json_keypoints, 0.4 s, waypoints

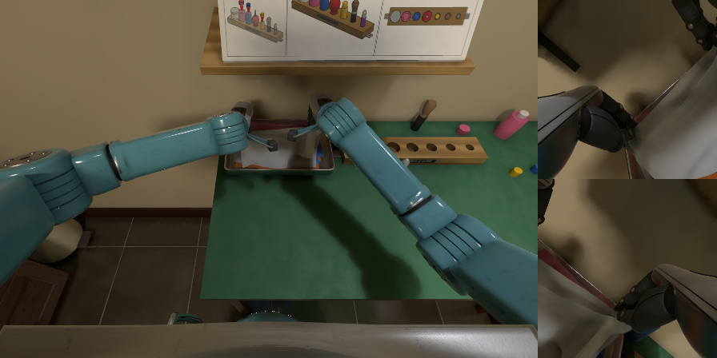R 625 -120 869, 28 0 -96, 96 -2 28, 0, tips 14 43 123, 22 49 125, 5 52 124. L 610 59 856, 27 0 -96, -96 2 -27, 0, tips 14 -49 120, 22 -56 126, 4 -57 125. Base. Head 0 57. Camera 134 0 1361, 54 0 -84, 0 -100 0
{"right": {"points": [591.8, -119.4, 984.4, 615.8, -119.7, 866.4, 635.0, -120.0, 872.0], "thumb": [13.8, 42.7, 122.8], "index": [22.3, 49.3, 125.4], "middle": [5.1, 52.4, 124.4]}, "left": {"points": [577.1, 59.3, 971.5, 600.1, 59.2, 853.3, 619.3, 58.8, 858.8], "thumb": [13.5, -49.1, 120.2], "index": [21.8, -56.1, 126.2], "middle": [4.3, -57.4, 125.5]}, "base": [0.0, 0.0, 0.000], "head": [-0.001, 1.000]}

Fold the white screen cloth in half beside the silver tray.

{"right": {"points": [598.8, -119.5, 988.8, 623.7, -119.8, 871.0, 642.9, -120.0, 876.7], "thumb": [19.2, 72.1, 106.5], "index": [17.3, 23.9, 111.5], "middle": [4.5, 42.5, 119.1]}, "left": {"points": [585.9, 59.5, 974.8, 607.8, 59.4, 856.4, 627.1, 59.1, 861.7], "thumb": [19.2, -71.7, 107.4], "index": [19.2, -30.1, 113.1], "middle": [4.6, -46.4, 119.4]}, "base": [0.1, 0.2, 0.000], "head": [-0.011, 1.000]}
